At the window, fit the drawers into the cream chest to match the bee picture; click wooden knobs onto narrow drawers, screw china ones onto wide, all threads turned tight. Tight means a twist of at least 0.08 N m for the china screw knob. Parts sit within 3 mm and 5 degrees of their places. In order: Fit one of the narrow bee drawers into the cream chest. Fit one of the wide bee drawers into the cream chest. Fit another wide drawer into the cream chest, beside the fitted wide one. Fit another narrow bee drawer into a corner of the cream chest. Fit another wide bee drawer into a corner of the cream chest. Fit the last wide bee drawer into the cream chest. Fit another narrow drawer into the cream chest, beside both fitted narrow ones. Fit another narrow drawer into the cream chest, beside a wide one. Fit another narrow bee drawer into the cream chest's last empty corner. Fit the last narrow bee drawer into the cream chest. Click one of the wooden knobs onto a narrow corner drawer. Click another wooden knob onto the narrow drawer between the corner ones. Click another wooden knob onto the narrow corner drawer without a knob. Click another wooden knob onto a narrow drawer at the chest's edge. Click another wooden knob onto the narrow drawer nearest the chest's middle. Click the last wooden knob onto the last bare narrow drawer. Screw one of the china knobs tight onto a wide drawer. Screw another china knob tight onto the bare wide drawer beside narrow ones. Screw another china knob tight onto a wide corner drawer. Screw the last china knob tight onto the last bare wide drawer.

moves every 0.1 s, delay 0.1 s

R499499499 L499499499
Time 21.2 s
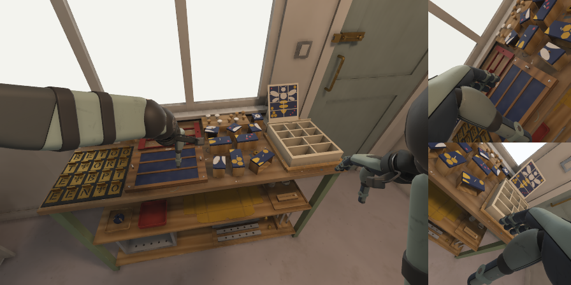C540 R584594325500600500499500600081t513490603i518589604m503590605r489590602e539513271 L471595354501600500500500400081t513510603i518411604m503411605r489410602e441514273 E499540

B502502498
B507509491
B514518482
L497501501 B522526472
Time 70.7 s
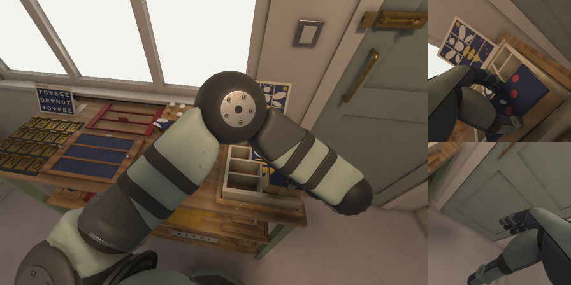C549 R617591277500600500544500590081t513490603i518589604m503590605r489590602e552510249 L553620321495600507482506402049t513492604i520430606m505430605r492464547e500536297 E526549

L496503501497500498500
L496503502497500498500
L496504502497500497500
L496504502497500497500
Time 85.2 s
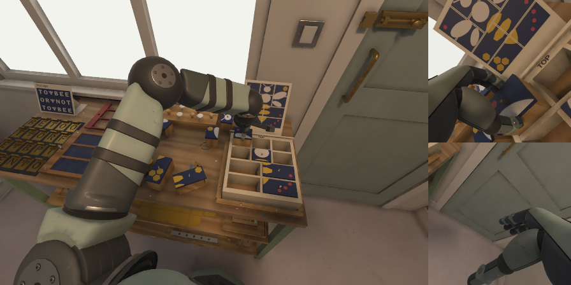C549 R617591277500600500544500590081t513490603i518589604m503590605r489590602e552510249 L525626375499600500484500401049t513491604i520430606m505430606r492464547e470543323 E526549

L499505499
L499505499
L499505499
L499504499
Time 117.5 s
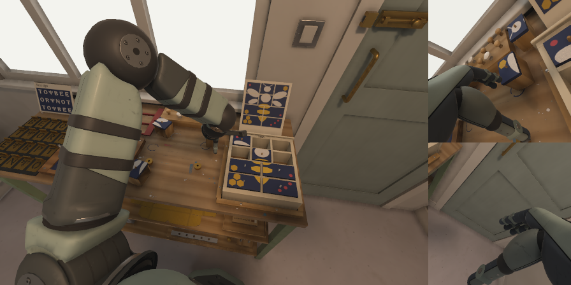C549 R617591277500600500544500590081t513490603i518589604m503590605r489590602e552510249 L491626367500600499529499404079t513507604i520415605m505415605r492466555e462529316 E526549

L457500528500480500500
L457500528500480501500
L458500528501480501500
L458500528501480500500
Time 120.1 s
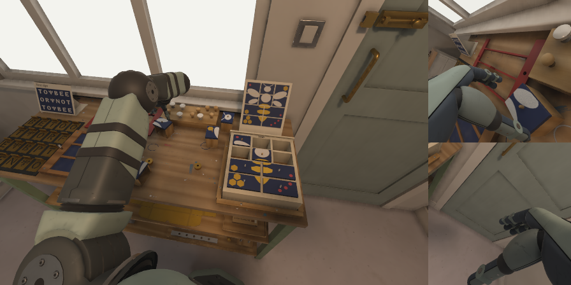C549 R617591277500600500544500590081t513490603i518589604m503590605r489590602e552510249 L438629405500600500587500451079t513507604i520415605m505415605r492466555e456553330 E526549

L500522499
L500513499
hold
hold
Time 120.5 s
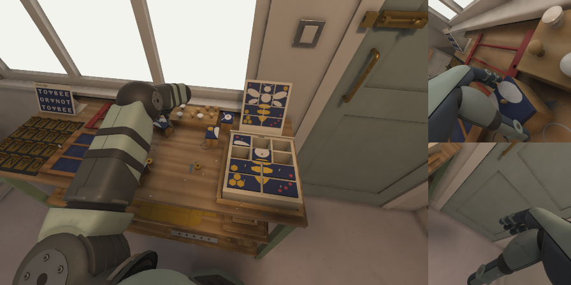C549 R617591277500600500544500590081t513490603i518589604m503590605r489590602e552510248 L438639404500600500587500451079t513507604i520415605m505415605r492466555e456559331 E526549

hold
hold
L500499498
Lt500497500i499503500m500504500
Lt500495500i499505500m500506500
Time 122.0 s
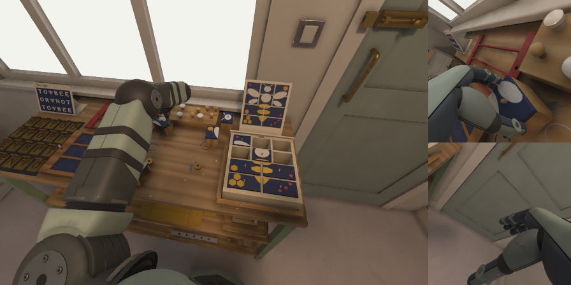C549 R617591277500600500544500590081t513490603i518589604m503590605r489590602e552510248 L439635404500600500587500451064t513499605i520422606m505422605r492466552e456556330 E526549

L505447495500505500500
L513455491500514500500m500519497r500500498
L522470486500521501500t502466496i499517500r500500498
L530486482500526501500t501468497i499516500m500517498
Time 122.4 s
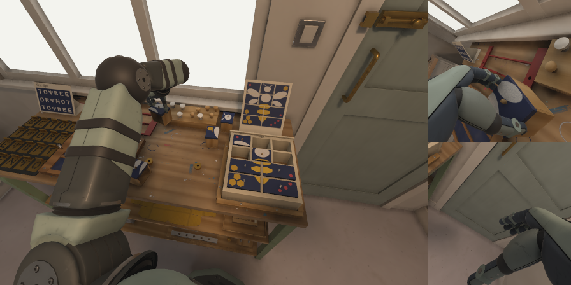C549 R617591277500600500544500590081t513490603i518589604m503590605r489590602e552510249 L441615403500600500582500443064t513499605i520422606m505422605r492466550e454541325 E526549

L535496480500529501500t501469497r500499498
L536500480500531500500i499515500m500516498e483480486
L535499480500533500500t501470497
L533499481500533500500r500499499
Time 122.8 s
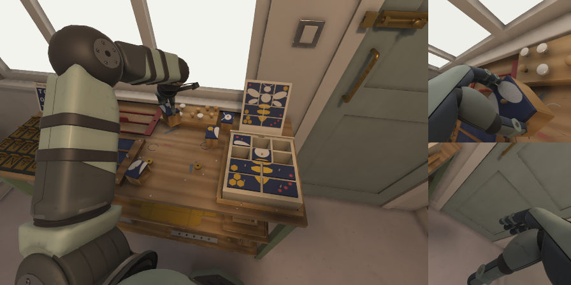C549 R617591277500600500544500590081t513490603i518589604m503590605r489590602e552510249 L454612396498600501553502415064t513499605i520422606m505422605r492465548e448529318 E526549

L531499482500533501500
L531500482500534501500
L531500482501534500500t501472498i499514500m500515498
L530499483501534500500
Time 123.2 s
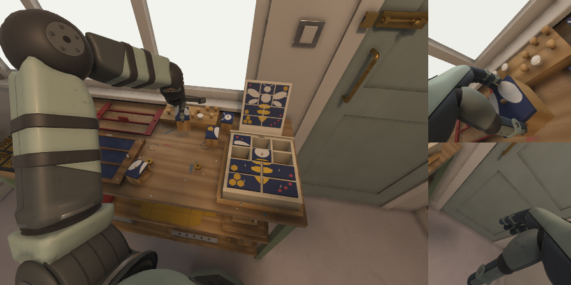C549 R617591277500600500544500590081t513490603i518589604m503590605r489590602e553510249 L470612387498600503501503400065t513499605i520422606m505422605r492464547e439524312 E526549

L530499483501535500500
L530500483500535500500t501473498i500513500
L530499482500535500500m500514498
L530499482500535500500
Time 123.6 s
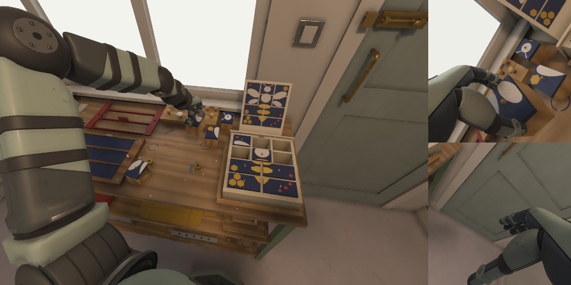C549 R617591277500600500544500590081t513490603i518589604m503590605r489590602e553510249 L481612381499600505458504409065t513499605i520422606m505422605r492464547e435524311 E526549

L530499483501534499500t500474499i499512501e494509507
L531500483501534499500t500475499m499513499e498511509
L532500482501534499500t500476499
L532500481501533500500t501474499
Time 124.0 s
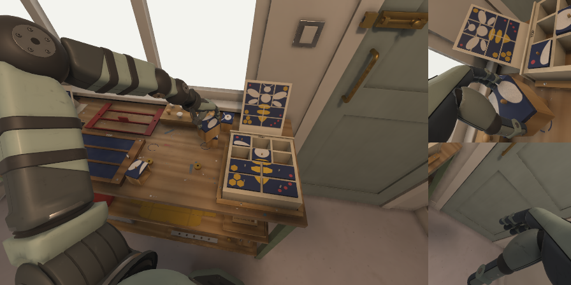C549 R617591277500600500544500590081t513490603i518589604m503590605r489590602e553510249 L493612374502600506420505440065t512499605i520422606m505422605r492464547e433526313 E526549

L534499481501533499500t502472498i499513500m500515498
L535499480500532499500
L536499479500530499500t502471498i499514500
L538500479500527499500t501472498i499513500
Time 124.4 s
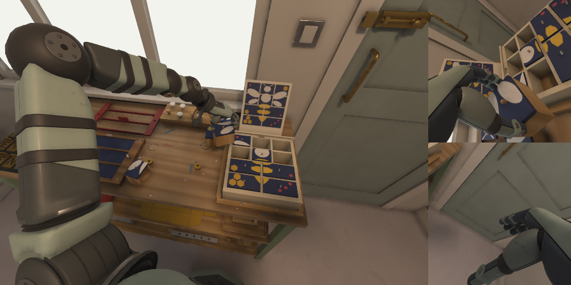C549 R617591277500600500544500590081t513490603i518589604m503590605r489590602e552510249 L509612366506600505401506489065t513499605i520422606m505422605r492464547e441530318 E526549

L534504481500522499500
L524510486500514500500t501474499i500512501m500514499
L513511491500507500500
L505506495t501475499m500513499
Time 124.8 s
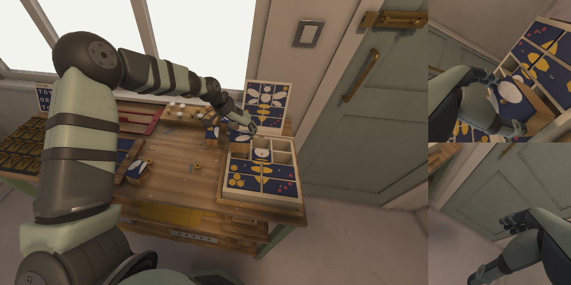C549 R617591277500600500544500590081t513490603i518589604m503590605r489590602e552510249 L520614360508600504401507515065t513499605i520422606m505422605r492464547e448533321 E526549

Lt501474498
L499499499t501471498i499514500m499515498
hold
hold
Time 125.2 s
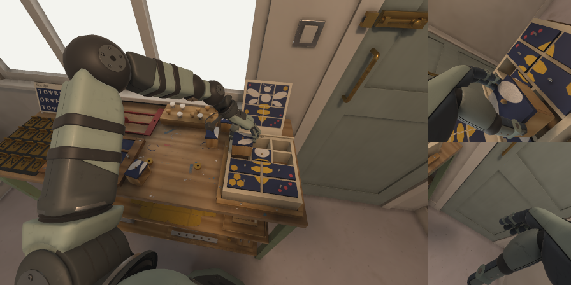C549 R617591277500600500544500590081t513490603i518589604m503590605r489590602e552510249 L522616359508600504402507517065t513499605i520422606m505422605r492464547e450534321 E526549

Li499513500
L499501500500501498500
L498504500500501497500t502472498
L497505500501501497500t501473499i499512501m500514499
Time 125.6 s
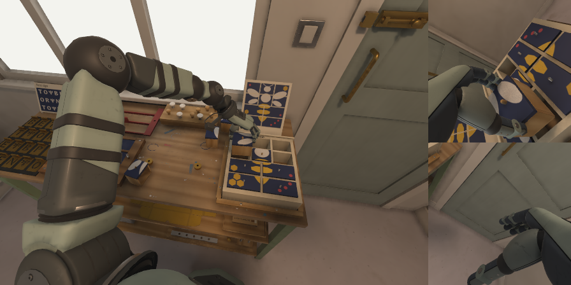C549 R617591277500600500544500590081t513490603i518589604m503590605r489590602e552510249 L522616359509599503402509518065t513499605i520422606m505422605r492464547e449534322 E526549

L498505500501500497500
L498505499
L499505498500500499500t501471498i500514500m500515498
L499504498t502467496i499517500m500518498
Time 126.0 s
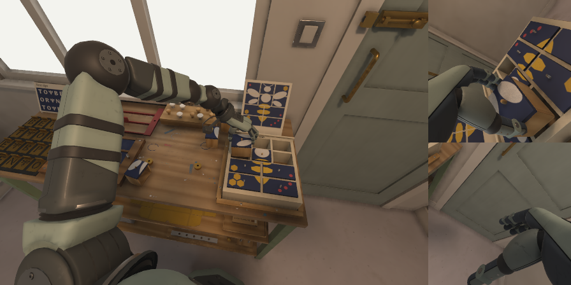C549 R617591277500600500544500590081t513490603i518589604m503590605r489590602e552510249 L521619359513599504402512518065t513499605i520422606m505422605r492464547e448536323 E526549

L498502498t502466496
L497501498
L497500499t502467496
L497501499
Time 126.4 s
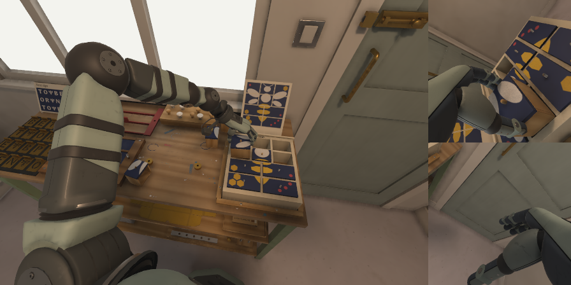C549 R617591277500600500544500590081t513490603i518589604m503590605r489590602e552510249 L521620359513599504402512518064t513499605i520422606m505422605r492464547e447537323 E526549

L499501499500500501500
L501502500499500503500t501469497i499516500m500517498
L503503500498500505500
L503504500498500505500t501471497i500515500m500516498
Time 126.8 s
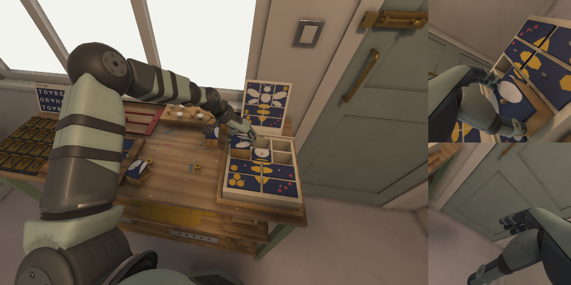C549 R617591277500600500544500590081t513490603i518589604m503590605r489590602e552510249 L521621359509600503402509518064t513499605i520422606m505422605r492464547e449537323 E526549

L503505500498500505500t501471498
L503504500498500504500t501472498i499514500
L502504500499500503500m499515498
L502505499500500502500
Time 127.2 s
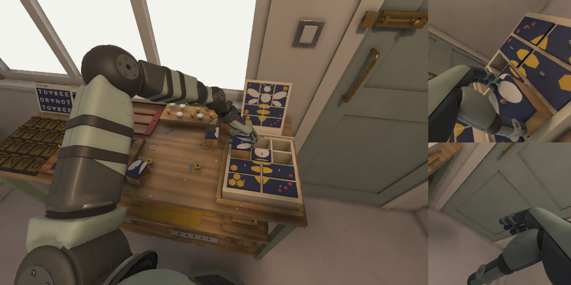C549 R617591277500600500544500590081t513490603i518589604m503590605r489590602e552510249 L522623359504600500402504518065t513499605i520422606m505422605r492464547e453538324 E526549

L501505499
L500504499
L500504499
L500505498
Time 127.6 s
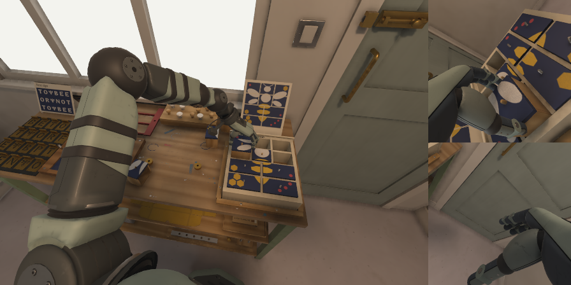C549 R617591277500600500544500590081t513490603i518589604m503590605r489590602e552510249 L522625359503600500402503518065t513499605i519422605m505422605r492464547e454539324 E526549

L500505498
L499505499
L499505499
L500504499
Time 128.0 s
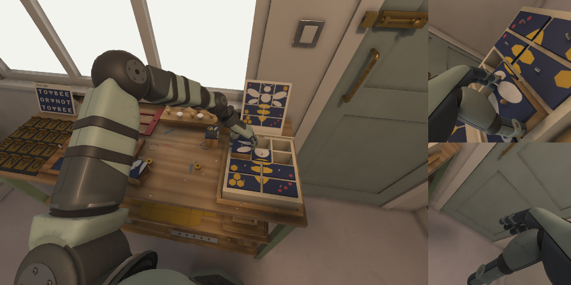C549 R617591277500600500544500590081t513490603i518589604m503590605r489590602e552510249 L522628359503600500402503518065t513499605i519422605m505422605r492464547e455541325 E526549

L500504498
L500504498
L499505498
L499505499
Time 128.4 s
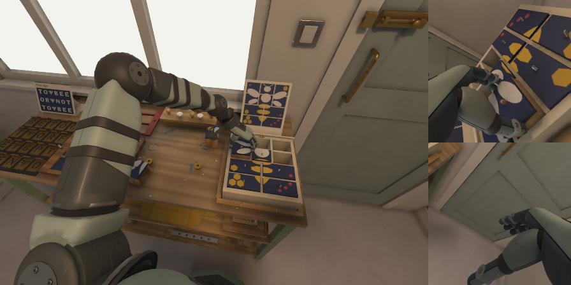C549 R617591277500600500544500590081t513490603i518589604m503590605r489590602e552510249 L523630359503600500402503518065t513499605i519422605m505422605r492464547e455542325 E526549

L499505499
L500505499
L500505499
L500504499
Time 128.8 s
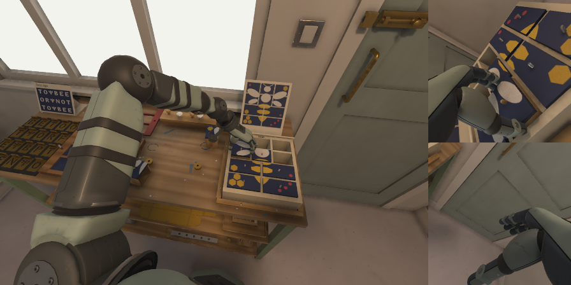C549 R617591277500600500544500590081t513490603i518589604m503590605r489590602e552510249 L523632359503600500402503518065t513499605i519422605m505422605r492464547e456543326 E526549

L499503499
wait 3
Lt500483500i500508500m500509499
Lt500497500i500501500m500502500
Lt500501500i500499500m500499500
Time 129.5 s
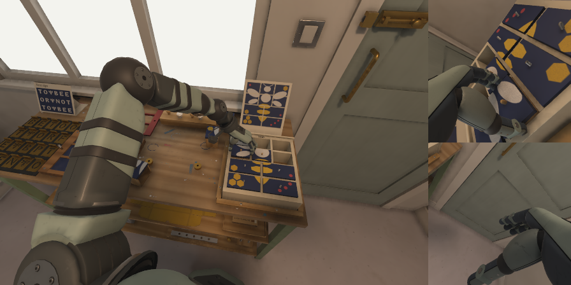C549 R617591277500600500544500590081t513490603i518589604m503590605r489590602e552510249 L522634359503600500402503518065t513500605i520422605m505422605r492464547e456544327 E526549

hold
Lt500500501i500499500m500499500
Lt500500501i500499500m500499500
Lt500503500i500496500m500496500
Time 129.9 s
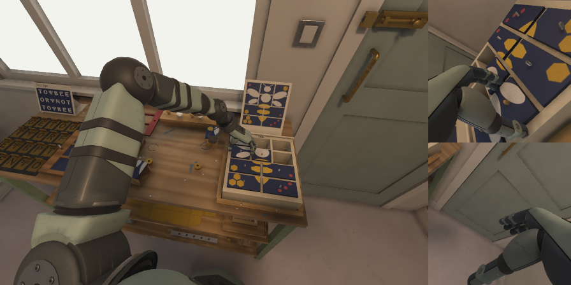C549 R617591277500600500544500590081t513490603i518589604m503590605r489590602e552510249 L522634359503600500402503518069t512502605i520420605m505420605r492464547e456544327 E526549

L500499499i500495500m500495500r500501504
Lt500503499r500502505
Lt500502499r500502506
Lt500502500r500501505
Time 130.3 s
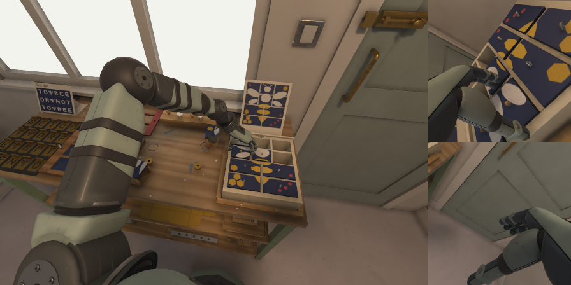C549 R617591277500600500544500590081t513490603i518589604m503590605r489590602e552510249 L523633359503600500402503518077t512505605i520415605m505416605r492466551e456544327 E526549

L499499499m501499500
L499492499
L499478499
L500467499
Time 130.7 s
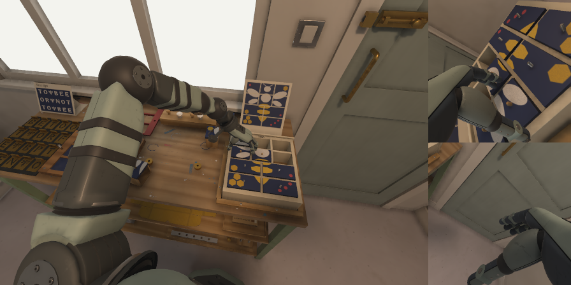C549 R617591277500600500544500590081t513490603i518589604m503590605r489590602e552510249 L522631359503600500402503518079t512507604i520415605m506415605r492466555e456544326 E526549

L500466499499500502500
L500473499499500503500
L501485499
L500495499
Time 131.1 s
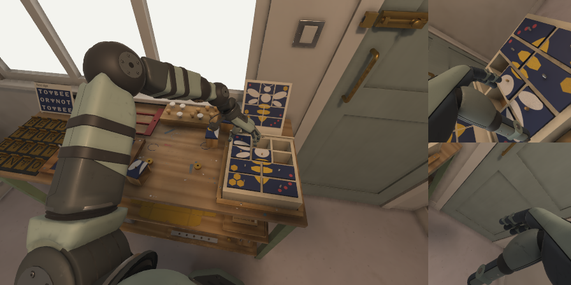C549 R617591277500600500544500590081t513490603i518589604m503590605r489590602e552510249 L522619359500600500402500518079t512507604i520415605m506415605r492466555e455537323 E526549

hold
hold
hold
hold
R500496499e501497501 L500496499e499500502
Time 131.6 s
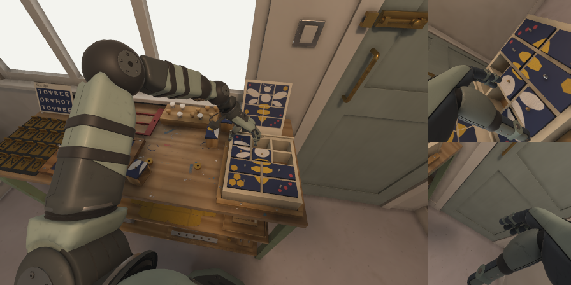C549 R617591277500600500544500590081t513490603i518589604m503590605r489590602e552510249 L522619359500600500402500518079t512507604i520415605m506415605r492466555e455536322 E526549

R500490499e501491501 L500490499e499493502
R499482499e501483501 L500481499e500485501
R499475498e500479501 L499475499e501479500
R499471498e499477500 L499471499e500477500
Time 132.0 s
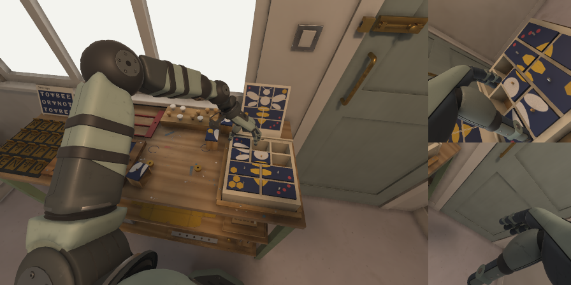C549 R617591277500600500544500590081t513490603i518589604m503590605r489590602e552511248 L523618359500600500402500518079t512506604i520415605m506415605r492466555e454537322 E526549

R500473499e500478500 L499474499e501478500
R500478499e501479501 L500478499e501480501
R500480499e502480502 L500479499e502481501
R499479499e501480502 L500479499e501481501
